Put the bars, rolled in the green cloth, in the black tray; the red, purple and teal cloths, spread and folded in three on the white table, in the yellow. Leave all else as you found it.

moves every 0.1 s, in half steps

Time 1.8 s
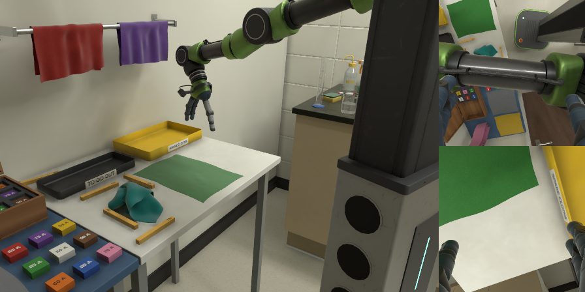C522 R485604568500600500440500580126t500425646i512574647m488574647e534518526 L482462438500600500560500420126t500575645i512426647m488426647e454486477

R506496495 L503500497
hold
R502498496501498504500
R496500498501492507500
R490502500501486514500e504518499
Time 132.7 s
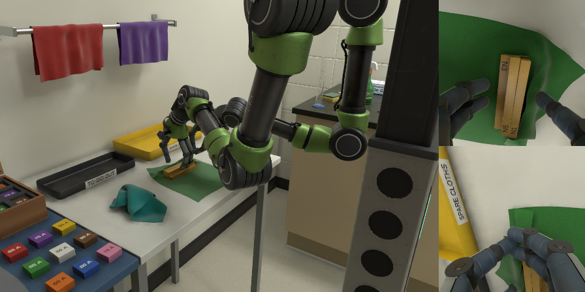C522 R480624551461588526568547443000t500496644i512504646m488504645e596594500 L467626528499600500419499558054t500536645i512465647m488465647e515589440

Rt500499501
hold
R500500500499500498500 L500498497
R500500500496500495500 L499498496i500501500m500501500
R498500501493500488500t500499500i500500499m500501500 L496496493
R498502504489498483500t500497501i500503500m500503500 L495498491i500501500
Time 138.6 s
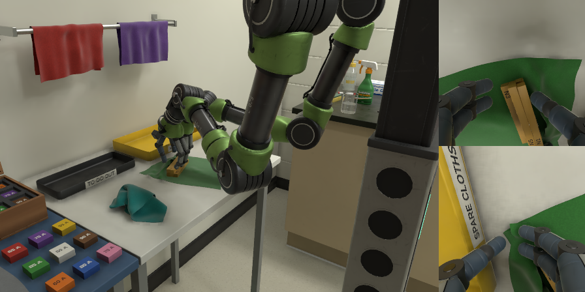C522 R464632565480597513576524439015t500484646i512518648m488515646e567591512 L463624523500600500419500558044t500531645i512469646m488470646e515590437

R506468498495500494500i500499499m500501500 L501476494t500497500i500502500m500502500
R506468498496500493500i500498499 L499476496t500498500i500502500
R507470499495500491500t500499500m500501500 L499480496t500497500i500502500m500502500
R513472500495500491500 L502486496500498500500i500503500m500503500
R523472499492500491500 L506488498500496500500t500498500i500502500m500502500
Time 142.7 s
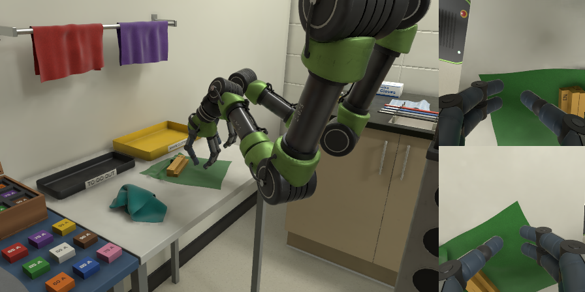C522 R505617552500600500578500437020t500481646i512518647m488518647e589591500 L488618508500600500409500540020t500519645i512482646m488482646e536589425

R489522496500506500500 L513520510500488500500
R488528495500506500500 L517526512500486500500
R488530495501506502500 L520530512500484500500
R488534495501506502500 L520534515500484500500
R489534496501506502500 L517534512500484500500
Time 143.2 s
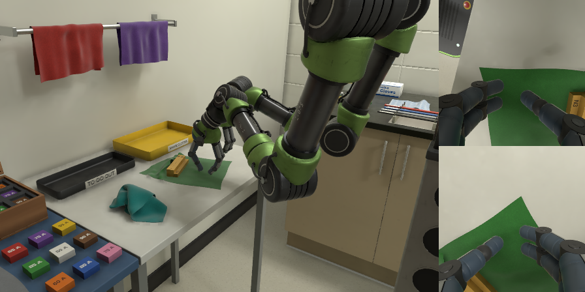C522 R502624551500600500575500434020t500481646i512518647m488518647e589591500 L492624511500600500405500530020t500519645i512482646m488482646e537589427

R492532496 L513532510500488500500
R493530498500504500500 L511530507500492500500
R497528497 L507528502
R497526497 L504528499
R500524497 L503526497
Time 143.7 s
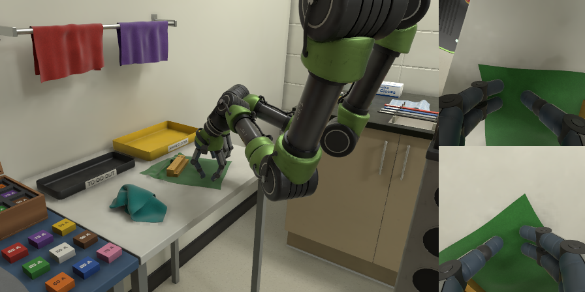C522 R501631551500600500573500432020t500481646i512518647m488518647e589591499 L494631513500600499403500525020t500519645i512482646m488482646e538589428

R500522497 L502524499
R502518499 L500518497
R502514499 L500512497
L500506497
hold
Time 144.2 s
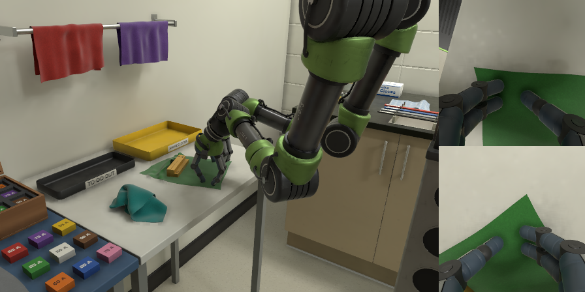C522 R501634551500600500573500432020t500481646i512518647m488518647e590591499 L494634513500600500403500526020t500519645i512482646m488482646e538589427

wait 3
Ri500501500 L500502500
hold
hold
L502502499
hold
Rt500500499i500501499
Lt500501500
R503500495 L500502497
R504500492500502500500i500500501 L499502493500502500500t500501501m500499501
R506500485500504500500t500499500i500501500 L497502487500506500500t500501501
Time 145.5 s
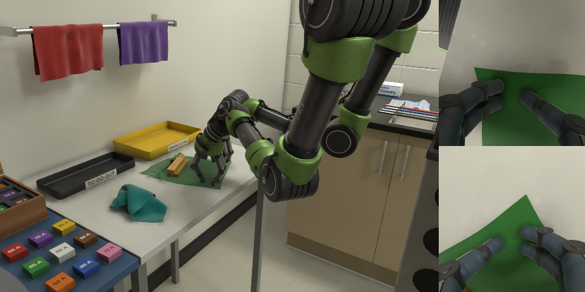C522 R501634550500600500573500432020t500481645i512519646m488517646e590592499 L494634513500600500403500526019t500519645i512482646m488482646e538589427

R506500479500506500500t500503499i500498499m500497499 L496502483500508500500i500500501
R510500474500506500500t500506498i500496498m500495498 L494502477500510500500
R512498470500508500500t500508497i500495498m500494498 L493502472500512500500
R513498466500510500500t500506498 L492502471500514500500t500501500
R514498463500510500500t500495502i500503502m500505502 L492502468500514500500i500499500
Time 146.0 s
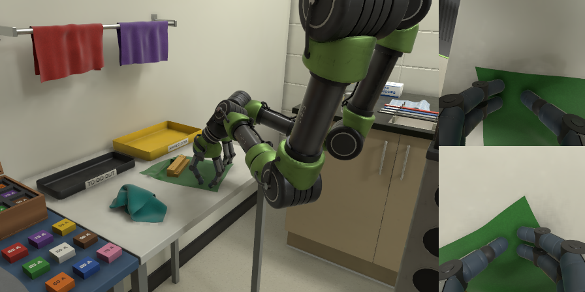C522 R503635545500600500569500428008t500488642i512514644m488512644e593593496 L492634509500600500406500533020t500519646i512483647m488482647e539591423

R514498463500510500500 L492502468500514500500
R514498463500510500500 L492502468500514500500
R515500465500508500500 L493502469500514500500m500499500
R515500467500508500500 L494502471500514500500i500499500
R513500469500506500500m500502500 L497502474500514500500
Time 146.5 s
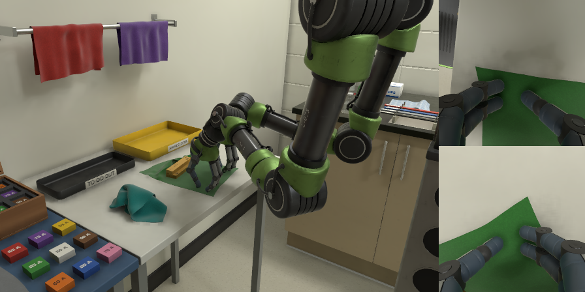C522 R506634538500600500564500423019t500481645i512517646m488517646e597593493 L490634502500600500410500543020t500520646i512482647m488482647e540592417

R513500469500506500500 L497502474500512500500
R512500467500506500500 L498502476500512500500i500499500
R513500469500506500500i500501501 L498502476500512500500
R513500469500506500500 L498502476500512500500
R513500469500506500500m500501501 L500502474500512500500
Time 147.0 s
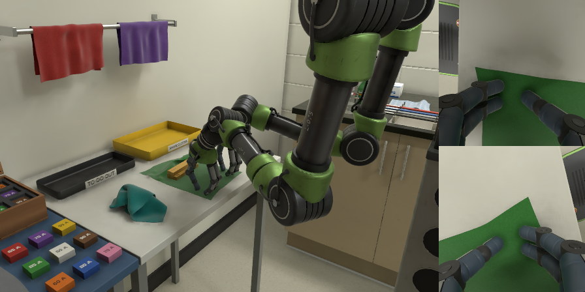C522 R509634531500600500561500421020t500481645i512517646m488518646e601594491 L490634498500600500414500551020t500520646i512482646m488482647e541593412

R513500471500506500500i500502501 L501502476500510500500t500499500
R513500471m500500501 L502502477500510500500
R514500476500504500500 L504502479m500498500
R516500479i500502501 L508502481
R518500480m500501500 L512502483499502498500
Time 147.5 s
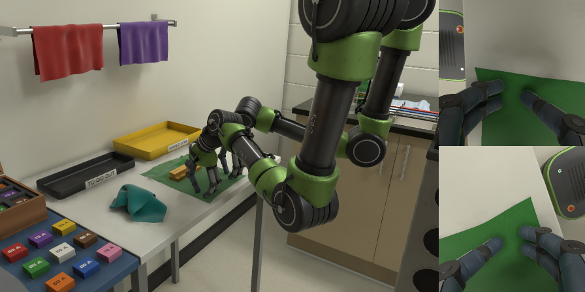C522 R512634525499600500558500418019t500481645i512517647m488517647e604594490 L490634494500600501417499556020t500519645i512482646m488482646e543594407

R519502482 L514502483m500499501
R519502482i500502500 L517502483
R520502484 L519502482m500501500
R520500484 L520502481
R520500484i500503501 L520502481t500501500
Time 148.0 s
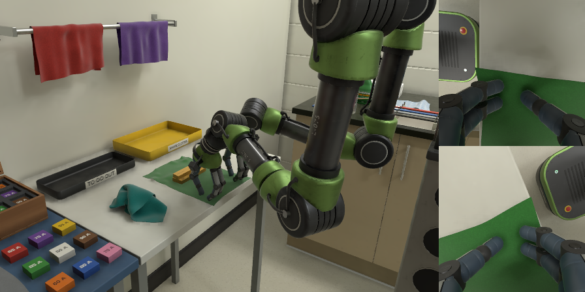C522 R515634522499600500558500418020t500481645i512518646m488517646e609595488 L493634490500600500418500557020t500519645i512482646m488482646e545594404

R519500485 L522502482
R517500486 L519502485
R514502491 L515502487
R509502492 L511502491
hold
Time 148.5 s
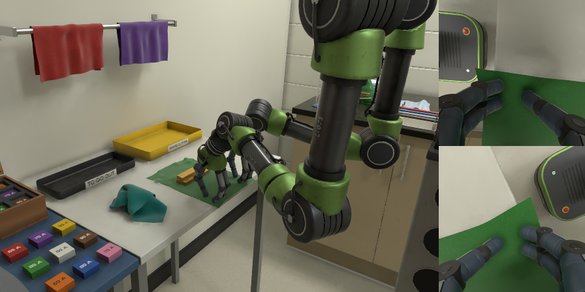C522 R518634519500600500558500418020t500481645i512518647m488518647e612595488 L496634488500600500418500557020t500520645i512482646m488482646e547595401

Lt500499501i500500501m500499501
L503502497t500499500
R502500499
hold
Lm500499500
Lm500499500
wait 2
R500494500500498500500t500499500i500503500m500502500 L502496499t500501500i500497500m500498500
R500486500t500498500i500505500m500503500 L502488499t500503500i500496500m500497500
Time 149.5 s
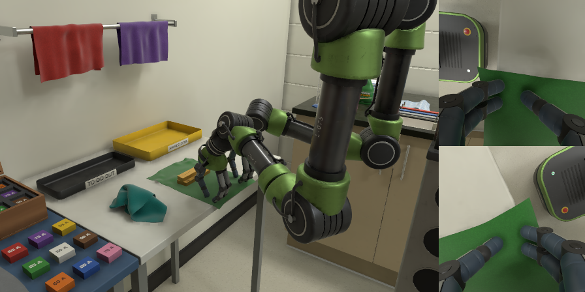C522 R519634519500600500558500419022t500480645i512520647m488519647e612595488 L497634487500600500418500557020t500519645i512482647m488481647e547595401

R500474500500496500500i500504500 L500476500i500495500
R500466503500494500500t500498500i500501500m500502500 L498466501i500497500m500498500
R500464503500494500500 L498462501i500499500
R497466505500492500500t500497500i500501500m500502500 L497464503t500502500i500499500m500498500
R491472508500492500500i500501500 L491472508
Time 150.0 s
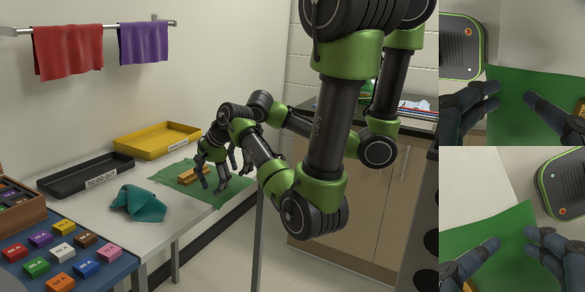C522 R518627520500600500562500421027t500477645i512522647m488521647e611595488 L496627488500600500418500557027t500523645i512478647m488479647e546594402

R486478514500492500500t500497500i500502500m500503500 L485478513t500503500i500497500m500497500
R475482523500490500500i500502500 L472484520
R463486530500490500500t500497500i500503500m500504500 L462486529t500504500i500496500m500496500
R452486539501488502500 L449486536
R443488544501488502500t500496500i500503500m500504500 L442486542501498502500t500504500i500497500m500496500
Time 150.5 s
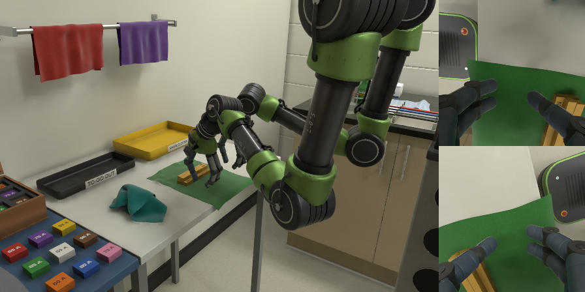C522 R511624526500600500568500426035t500474645i512525647m488526647e603594490 L488624494501600500418501557035t500527646i512474647m488474647e542594410

R440488549501488502500 L437488546t500502500
R437488552500488500500t500497500i500504500m500503500 L434488549t500503500i500497500m500497500
R435488550500488500500t500498500 L433490547
R437490549500490500500t500497500i500504500m500503500 L434490546t500503500i500496500m500497500
R441494545501490502500 L439494542
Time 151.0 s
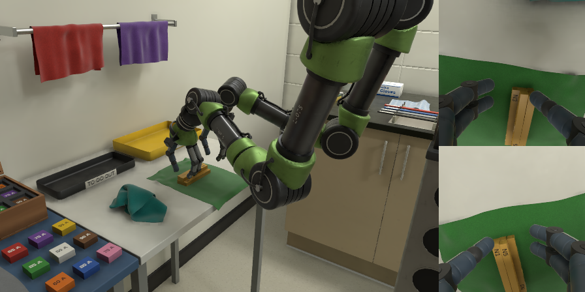C522 R496622538500600500574499433043t500469645i512530647m488530647e588591496 L474622504500600500417500556043t500531646i512470647m488470647e533590422

R446496542501492502500 L445496540
R451500538501492502500 L451500535500498500500t500501500
R454504535501494502500 L454504535
R455512534501494502500 L455510534
R454518532 L454518532501500502500
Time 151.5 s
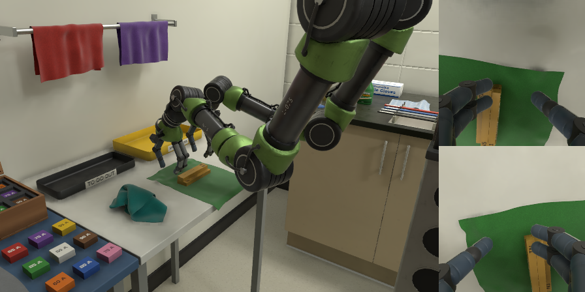C522 R485623546500600500577500437045t500468645i512531647m488531647e578587502 L462623513501600500417501555045t500532646i512469647m488469647e525585432

R457522530500496500500 L457524530
R463524528500496500500 L463526528
R472526520501496502500 L471526521
R481526515 L480524514
R491524508501498502500 L491522505
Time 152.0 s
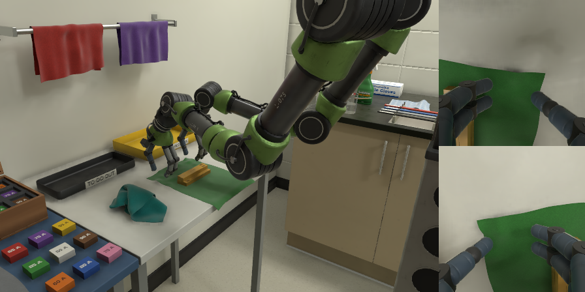C522 R478629551500600500579500439045t500468645i512531647m488531647e571584505 L455629518500600500417500555046t500532646i512469647m488469647e520581437

R497522503 L498522501
R500520497 L502522499
R500520497 L502522499
R502518499 L502518499
R502512499 L502512499
